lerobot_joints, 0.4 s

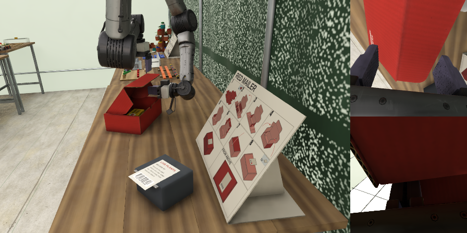R joints -27 16 -60 60 -106 -95 -33, 54 -202 918, 94 -34 -5, 34 94 3, 3. L joints 9 3 -90 108 9 -105 -17, 90 -98 1048, 0 0 -100, -95 32 0, 84. Torso joints 681. Base. Camera -61 984 1277, 1 -92 -39, -100 1 -4
{"right_j1.pos": -27.4, "right_j2.pos": 16.0, "right_j3.pos": -59.7, "right_j4.pos": 60.2, "right_j5.pos": -105.7, "right_j6.pos": -95.4, "right_j7.pos": -33.2, "right_grip.pos": 3, "left_j1.pos": 8.8, "left_j2.pos": 3.2, "left_j3.pos": -89.9, "left_j4.pos": 108.1, "left_j5.pos": 9.1, "left_j6.pos": -104.9, "left_j7.pos": -16.6, "left_grip.pos": 89, "t1.pos": 681.4, "forward.pos": 0.0, "left.pos": 0.0, "turn_left.pos": 0.0}

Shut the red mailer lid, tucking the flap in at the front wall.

{"right_j1.pos": -27.4, "right_j2.pos": 16.0, "right_j3.pos": -59.8, "right_j4.pos": 60.2, "right_j5.pos": -105.7, "right_j6.pos": -95.4, "right_j7.pos": -33.1, "right_grip.pos": 0, "left_j1.pos": 8.8, "left_j2.pos": 3.7, "left_j3.pos": -89.7, "left_j4.pos": 104.0, "left_j5.pos": 8.9, "left_j6.pos": -100.3, "left_j7.pos": -17.0, "left_grip.pos": 89, "t1.pos": 681.4, "forward.pos": 0.0, "left.pos": 0.0, "turn_left.pos": 0.0}
